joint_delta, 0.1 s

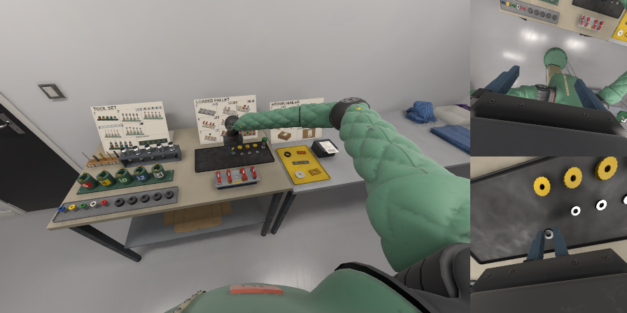R joints 82 31 -107 85 -96 69 -124, 848 -125 59, 0 0 -100, 1 -100 0, 19. L joints 161 54 -105 112 -34 113 -116, 420 263 870, 0 0 -100, 0 -100 0, 110. Torso joints 830. Base. Head -10 45. Camera 144 -12 741, 69 -12 -71, -17 -98 0

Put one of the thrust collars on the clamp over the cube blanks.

R514504491560492505555481 L500500500499500501499500 B500500500
